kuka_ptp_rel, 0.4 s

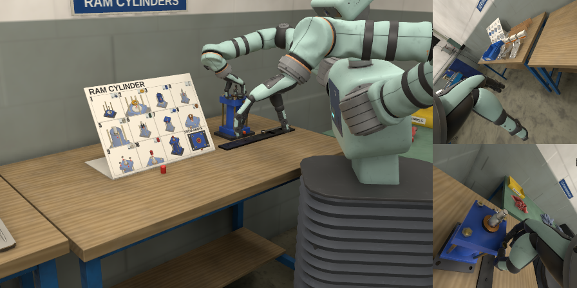R joints 105 84 -101 94 -129 147 -53, 419 -422 156, 0 0 -100, -93 -36 0, 7, tips 14 25 90, 15 53 91, 5 36 62. L joints 74 147 -50 132 129 -69 57, 328 436 308, 0 0 -100, -94 -35 0, 81, tips 13 10 103, 18 -89 104, 3 -90 105. Torso joints 203. Base. Camera 346 1295 576, 8 -94 -33, -100 -9 1

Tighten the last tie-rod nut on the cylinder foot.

R: PTP_REL {A1 -7.21, A2 0.72, A3 7.84, A4 -7.14, A5 8.60, A6 1.05, A7 17.43}
R: GRIP(3.6)
R: SET_thumb({thumb_x 1.0, thumb_y 0.5, thumb_z -0.8})
R: SET_index({index_x 1.1, index_y -2.8, index_z -0.9})
L: PTP_REL {A1 0.02, A2 0.05, A3 0.04, A4 0.04, A5 0.04, A6 -0.02, A7 0.02}
